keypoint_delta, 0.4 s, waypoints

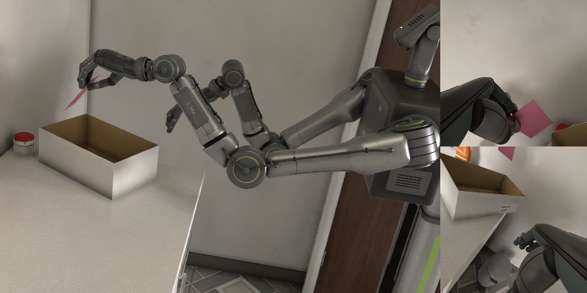R -5 692 1632, 0 100 0, -100 0 9, 114, tips 18 -13 147, 25 124 148, 5 125 149, -15 125 145, -33 123 122. L -295 490 1398, -63 77 12, 74 64 -18, 0, tips 18 -49 146, 25 -65 148, 5 -64 148, -15 -61 145, -33 -65 130. Camera 783, 6 41 91, 99 -14 0

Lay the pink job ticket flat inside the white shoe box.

R500500500500500500500500500 L476631564519497557524496567t501492498i500507497m500505497r500500500l500500500
